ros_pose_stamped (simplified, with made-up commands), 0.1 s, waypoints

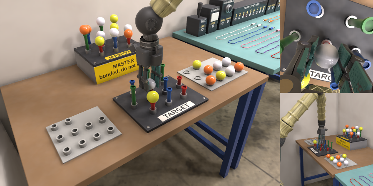R 677 -79 85, 0 0 -100, -29 -96 0, 39. Camera 257 476 514, 54 -63 -56, -78 -63 -4
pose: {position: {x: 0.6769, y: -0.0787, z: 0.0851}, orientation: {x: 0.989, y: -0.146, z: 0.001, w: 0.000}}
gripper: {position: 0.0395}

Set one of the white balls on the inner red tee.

pose: {position: {x: 0.6767, y: -0.0777, z: 0.0812}, orientation: {x: 0.989, y: -0.145, z: -0.002, w: -0.002}}
gripper: {position: 0.0317}
